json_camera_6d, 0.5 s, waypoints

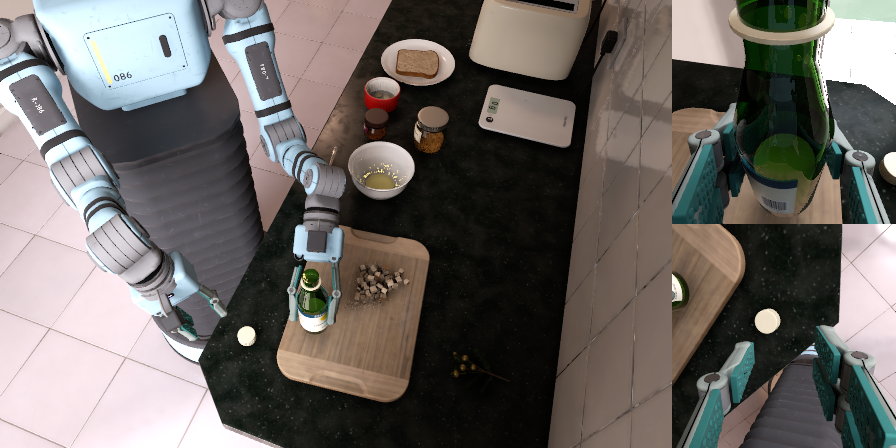R -217 150 854, 26 54 80, -88 48 -4, 46. L -40 152 899, -9 98 -16, -99 -7 8, 52. Camera 915, 0 -59 -81
{"right": {"position": [-0.217, 0.150, 0.854], "rotation": [0.401, 0.693, -0.599, -0.878, 0.477, -0.036], "gripper": 0.046}, "left": {"position": [-0.040, 0.152, 0.899], "rotation": [-0.065, -0.167, -0.984, -0.994, -0.074, 0.078], "gripper": 0.052}}

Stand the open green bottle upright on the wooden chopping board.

{"right": {"position": [-0.217, 0.150, 0.854], "rotation": [0.401, 0.693, -0.599, -0.878, 0.478, -0.036], "gripper": 0.046}, "left": {"position": [-0.041, 0.163, 0.916], "rotation": [-0.046, -0.164, -0.985, -0.996, -0.072, 0.058], "gripper": 0.042}}
